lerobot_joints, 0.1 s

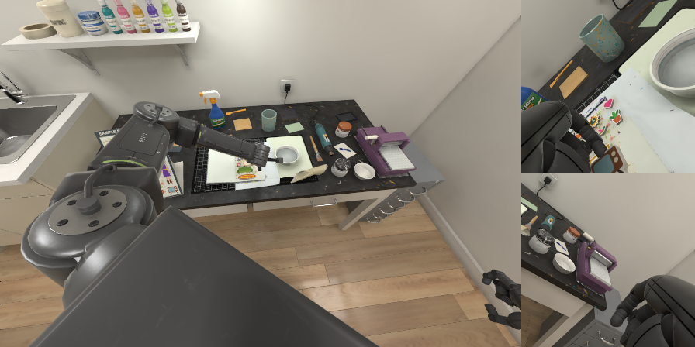R joints -50 52 41 129 70 -39 -9, 378 -379 234, 28 9 -96, 91 28 30, 22, tips 14 15 90, 14 63 92, 6 37 62, -8 34 55, -18 33 50. L joints 71 52 -107 100 30 -69 111, 518 293 97, 0 0 -100, -79 -61 0, 14, tips 14 -21 91, 14 -57 92, 5 -37 52, -8 -36 47, -18 -35 43. Torso joints 800. Base. Head 31 54. Camera 114 38 700, 49 30 -81, 52 -85 0
{"right_j1.pos": -50.0, "right_j2.pos": 52.0, "right_j3.pos": 40.6, "right_j4.pos": 129.5, "right_j5.pos": 69.9, "right_j6.pos": -39.3, "right_j7.pos": -9.4, "right_grip.pos": 27, "right_thumb_x.pos": 13.7, "right_thumb_y.pos": 15.4, "right_thumb_z.pos": 90.3, "right_index_x.pos": 13.6, "right_index_y.pos": 63.5, "right_index_z.pos": 91.7, "right_middle_x.pos": 5.6, "right_middle_y.pos": 36.6, "right_middle_z.pos": 61.9, "right_ring_x.pos": -8.3, "right_ring_y.pos": 33.8, "right_ring_z.pos": 55.3, "right_little_x.pos": -17.9, "right_little_y.pos": 32.6, "right_little_z.pos": 49.8, "left_j1.pos": 70.9, "left_j2.pos": 51.7, "left_j3.pos": -107.2, "left_j4.pos": 100.2, "left_j5.pos": 30.4, "left_j6.pos": -69.3, "left_j7.pos": 110.6, "left_grip.pos": 17, "left_thumb_x.pos": 13.7, "left_thumb_y.pos": -20.9, "left_thumb_z.pos": 90.5, "left_index_x.pos": 14.2, "left_index_y.pos": -56.6, "left_index_z.pos": 91.9, "left_middle_x.pos": 5.3, "left_middle_y.pos": -37.5, "left_middle_z.pos": 52.3, "left_ring_x.pos": -8.2, "left_ring_y.pos": -36.2, "left_ring_z.pos": 46.7, "left_little_x.pos": -18.2, "left_little_y.pos": -34.7, "left_little_z.pos": 42.7, "t1.pos": 800.5, "forward.pos": 0.0, "left.pos": 0.0, "turn_left.pos": 0.0, "pan.pos": 31.5, "tilt.pos": 54.4}

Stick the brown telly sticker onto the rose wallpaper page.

{"right_j1.pos": -50.0, "right_j2.pos": 52.0, "right_j3.pos": 40.6, "right_j4.pos": 129.5, "right_j5.pos": 69.8, "right_j6.pos": -39.4, "right_j7.pos": -9.3, "right_grip.pos": 28, "right_thumb_x.pos": 13.7, "right_thumb_y.pos": 15.2, "right_thumb_z.pos": 90.3, "right_index_x.pos": 13.7, "right_index_y.pos": 63.1, "right_index_z.pos": 91.8, "right_middle_x.pos": 5.6, "right_middle_y.pos": 36.6, "right_middle_z.pos": 62.0, "right_ring_x.pos": -8.3, "right_ring_y.pos": 33.9, "right_ring_z.pos": 55.2, "right_little_x.pos": -17.8, "right_little_y.pos": 32.6, "right_little_z.pos": 49.8, "left_j1.pos": 68.0, "left_j2.pos": 49.5, "left_j3.pos": -107.5, "left_j4.pos": 96.3, "left_j5.pos": 28.5, "left_j6.pos": -67.1, "left_j7.pos": 112.0, "left_grip.pos": 0, "left_thumb_x.pos": 14.0, "left_thumb_y.pos": -25.9, "left_thumb_z.pos": 89.1, "left_index_x.pos": 15.6, "left_index_y.pos": -49.0, "left_index_z.pos": 89.2, "left_middle_x.pos": 5.3, "left_middle_y.pos": -37.5, "left_middle_z.pos": 52.2, "left_ring_x.pos": -8.3, "left_ring_y.pos": -35.5, "left_ring_z.pos": 47.2, "left_little_x.pos": -17.6, "left_little_y.pos": -34.0, "left_little_z.pos": 43.3, "t1.pos": 800.4, "forward.pos": -0.1, "left.pos": 0.0, "turn_left.pos": 0.0, "pan.pos": 31.4, "tilt.pos": 54.4}
